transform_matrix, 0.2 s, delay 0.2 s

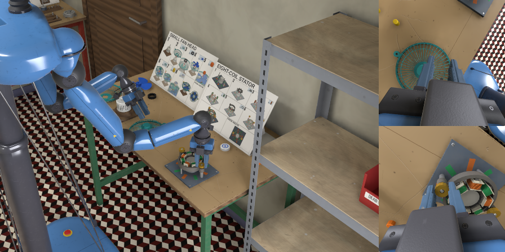R 522 -413 81, 0 -1 -100, -63 78 0, 27. L 495 -19 136, 20 -51 -84, -93 -36 0, 30. Base. Camera -512 -1648 1403, 50 64 -57, 79 -62 0
right matrix: -0.777 -0.630 -0.001 0.522 -0.630 0.777 -0.007 -0.413 0.005 -0.005 -1.000 0.081; gripper: 0.027
left matrix: 0.297 -0.935 0.195 0.495 -0.781 -0.356 -0.513 -0.019 0.549 0.000 -0.836 0.136; gripper: 0.030
base: 0.000 0.000 0.000

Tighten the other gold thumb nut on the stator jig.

right matrix: -0.997 0.079 -0.005 0.522 0.080 0.997 -0.003 -0.413 0.005 -0.004 -1.000 0.082; gripper: 0.042
